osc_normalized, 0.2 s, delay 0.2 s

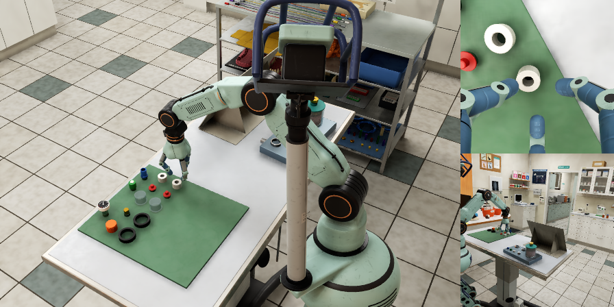R 477 289 74, 0 -1 -100, -55 -84 1, 46, tips 0 -31 146, 27 15 147, -27 16 146. Base. Camera -694 801 1225, 65 -40 -64, -53 -85 0

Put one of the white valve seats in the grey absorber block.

[0.000, 0.000, 0.000, 0.000, 0.000, 0.000, 0.36, 0.000, 0.000, 0.000, 0.000, 0.000, 0.000, 0.000, 0.000, 0.000, -0.018, 0.083, -0.024]
